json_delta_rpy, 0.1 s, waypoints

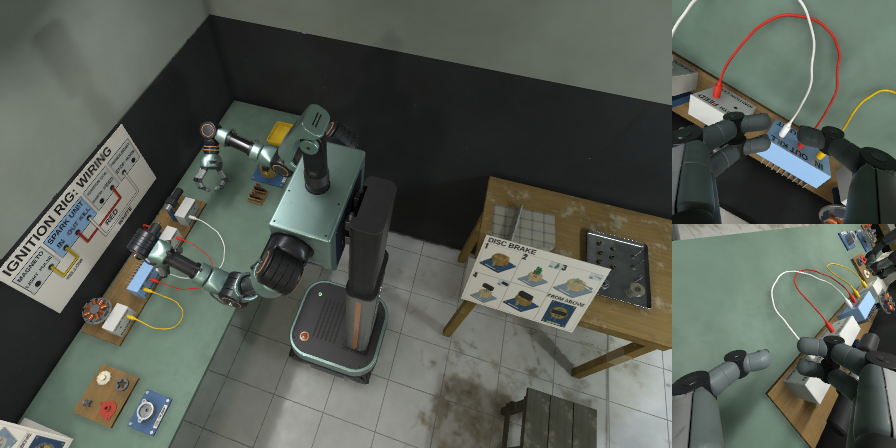R 571 -127 140, -18 72 -67, 54 64 54, 23, tips 0 -20 129, 12 20 131, -12 19 130. L 571 201 141, 15 -17 -97, -42 88 -22, 23, tips 0 20 129, 12 -20 130, -12 -20 131. Base. Camera -216 600 1433, 18 -49 -85, -95 -32 -1

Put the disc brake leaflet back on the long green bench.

{"right": {"position": {"x": -19.3, "y": -29.7, "z": 20.4}, "rotation": {"roll": 4.4, "pitch": 13.7, "yaw": -9.3}, "thumb": {"thumb_x": 0.0, "thumb_y": 0.1, "thumb_z": 0.0}, "index": {"index_x": 0.0, "index_y": 0.0, "index_z": -0.4}, "middle": {"middle_x": 0.0, "middle_y": -0.1, "middle_z": 0.1}}, "left": {"position": {"x": -18.6, "y": -0.5, "z": 20.4}, "rotation": {"roll": -14.9, "pitch": 6.4, "yaw": 7.5}, "index": {"index_x": 0.0, "index_y": 0.1, "index_z": 0.6}, "middle": {"middle_x": 0.0, "middle_y": -1.1, "middle_z": 0.6}}, "base": {"forward": -0.9, "left": 0.4, "turn_left": 0.0}}
